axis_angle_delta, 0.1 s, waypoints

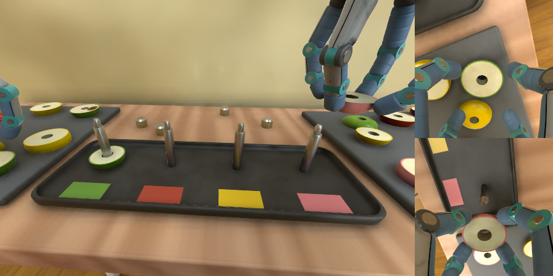R 334 -145 105, -1 0 -100, 47 -88 -1, 38, tips 0 -25 124, 26 0 123, 0 27 124, -26 0 123. L 337 246 64, 0 -1 -100, -94 -33 0, 60, tips 0 36 123, 37 0 123, 0 -37 123, -37 0 123. Base. Head -2 30. Camera 168 -3 154, 86 -3 -50, -3 -100 0

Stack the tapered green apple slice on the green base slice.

right position: 0.0 0.2 -0.1; rotation: -0.69 0.04 0.72 0.5; gripper: 2.4; thumb: 0.0 0.5 -0.2; index: -0.5 0.0 -0.2; middle: 0.0 -0.7 -0.2; ring: 0.3 0.0 -0.1
left position: 0.1 0.1 -0.4; gripper: 6.0; thumb: 0.0 0.0 0.0; index: 0.0 0.0 0.0; middle: 0.0 0.0 0.0; ring: 0.0 0.0 0.0
base: 0.0 0.0 0.0
head: 0.1 -0.1
